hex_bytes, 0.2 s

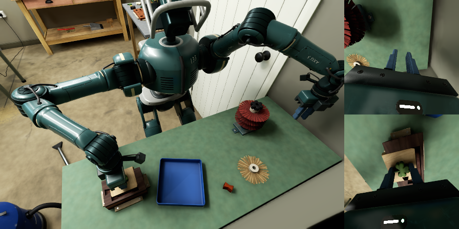R -175 572 200, 0 100 0, 39 0 -92, 40. L 526 510 435, 0 100 0, 100 0 -1, 24. Base. Camera 638, 0 75 66, 100 0 0

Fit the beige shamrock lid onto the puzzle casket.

7FD8577FE800800800BB2800800800800800800C80800800800
